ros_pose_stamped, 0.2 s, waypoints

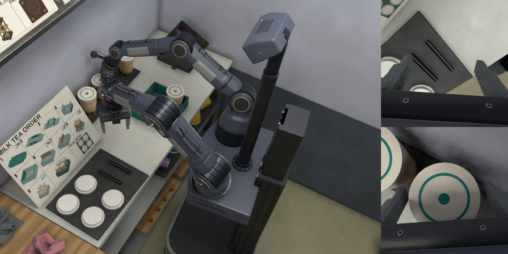R 735 -156 118, 39 18 -90, 43 -90 0, 106. L 506 116 196, 0 0 -100, -79 -61 0, 87. Base. Camera -65 1069 1564, 16 -61 -77, -93 -36 9
right_pose: {position: {x: 0.7355, y: -0.1561, z: 0.1183}, orientation: {x: -0.952, y: -0.213, z: -0.215, w: 0.048}}
right_gripper: {position: 0.1061}
left_pose: {position: {x: 0.5064, y: 0.1165, z: 0.1963}, orientation: {x: 0.897, y: -0.443, z: -0.002, w: 0.000}}
left_gripper: {position: 0.0875}
base: {forward: 0.0000, left: 0.0000, turn_left: 0.000}

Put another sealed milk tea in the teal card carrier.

right_pose: {position: {x: 0.7358, y: -0.1562, z: 0.1177}, orientation: {x: -0.952, y: -0.213, z: -0.215, w: 0.048}}
right_gripper: {position: 0.0811}
left_pose: {position: {x: 0.5061, y: 0.1164, z: 0.1965}, orientation: {x: 0.897, y: -0.443, z: -0.002, w: 0.000}}
base: {forward: -0.0001, left: 0.0000, turn_left: 0.000}
